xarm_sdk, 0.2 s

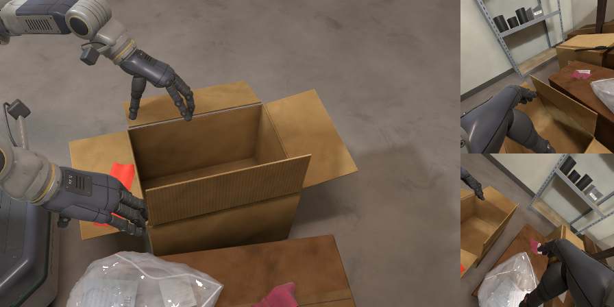R 442 -212 581, 0 0 -100, 100 0 0, 96, tips 15 -12 123, 21 106 124, 4 106 125, -13 107 122, -28 104 102. L 550 75 485, 5 -34 -94, -96 24 -14, 96, tips 15 12 123, 21 -106 124, 4 -106 125, -13 -107 122, -28 -104 102. Camera 546 -624 1280, 13 58 -80, 99 -16 5
right.set_servo_cartesian([442.0, -212.0, 581.2, -179.8, 0.0, 90.0])
right.set_gripper_position(850)
right.move_thumb(14.9, -12.0, 123.1)
right.move_index(21.1, 105.6, 124.2)
right.move_middle(3.9, 106.3, 125.3)
right.move_ring(-12.6, 106.7, 121.6)
right.move_little(-28.2, 104.3, 102.2)
left.set_servo_cartesian([550.1, 75.0, 485.0, -171.6, -18.3, -106.4])
left.set_gripper_position(850)
left.move_thumb(15.0, 12.1, 123.0)
left.move_index(21.3, -106.2, 124.0)
left.move_middle(4.0, -106.2, 125.3)
left.move_ring(-12.5, -106.9, 121.5)
left.move_little(-28.2, -104.4, 102.2)

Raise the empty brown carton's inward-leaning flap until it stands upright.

right.set_servo_cartesian([442.3, -211.8, 581.2, -179.9, 0.0, 90.0])
left.set_servo_cartesian([538.5, 86.2, 510.4, -172.0, -18.4, -106.5])
left.move_thumb(15.0, 12.0, 123.1)
left.move_index(21.7, -106.7, 124.2)
